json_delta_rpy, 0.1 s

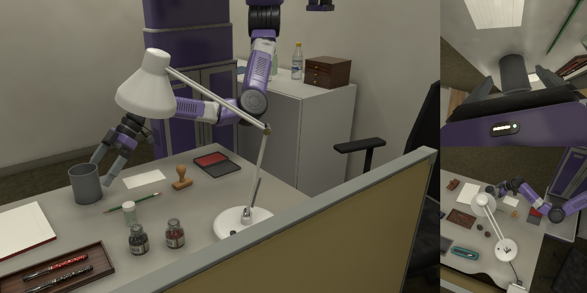R 407 -721 65, 10 -71 -69, 99 13 0, 110. Camera 1369 -900 553, -77 49 -41, 55 83 -3

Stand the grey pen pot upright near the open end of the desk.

{"arm": {"position": {"x": 0.2, "y": -10.0, "z": -4.7}}}
